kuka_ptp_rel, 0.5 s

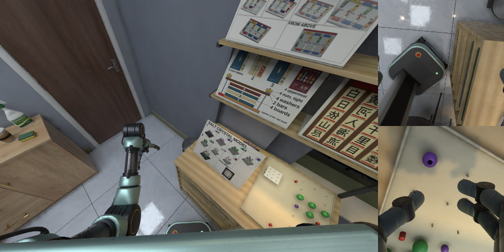R joints -59 54 66 125 -21 -149, 31 -619 852, 18 2 -98, 25 97 6, 36, tips 0 -27 146, 12 26 147, -12 26 147. L joints 13 -4 100 -5 -113 136, 474 212 1046, 0 0 -100, 73 -68 0, 126, tips 0 75 145, 12 -74 147, -12 -74 147. Torso joints 941. Base. Camera 129 -6 1700, 66 -3 -75, -4 -100 0

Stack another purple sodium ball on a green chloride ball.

R: PTP_REL {A1 4.65, A2 -4.35, A3 -8.10, A4 2.93, A5 -4.17, A6 -9.68}
R: GRIP(36.1)
